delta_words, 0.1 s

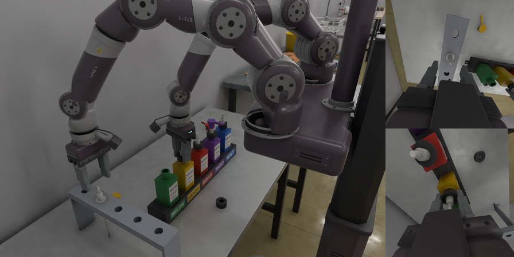R -51 515 793, 0 100 0, 66 0 -75, 37. L -272 457 599, 0 100 0, 55 0 83, 56. Base. Camera 688, -1 46 89, 100 3 0

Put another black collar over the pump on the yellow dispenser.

R down 2 away 1 tipaway 0 close 10 L right 0 B500500500
